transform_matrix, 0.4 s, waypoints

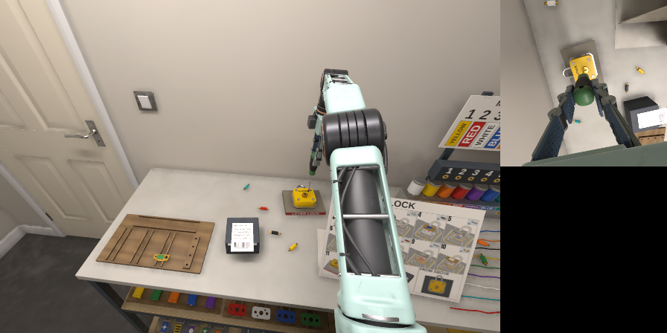R 703 -11 265, 1 0 -100, -99 -12 -1, 31. Base. Camera 5 145 773, 77 10 -63, 13 -99 0
matrix: 0.122 -0.993 0.006 0.703 -0.993 -0.122 0.004 -0.011 -0.004 -0.007 -1.000 0.265; gripper: 0.031
base: 0.000 0.000 0.000

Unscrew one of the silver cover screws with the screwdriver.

matrix: 0.117 -0.993 0.007 0.704 -0.993 -0.117 -0.001 -0.021 0.002 -0.007 -1.000 0.266; gripper: 0.000
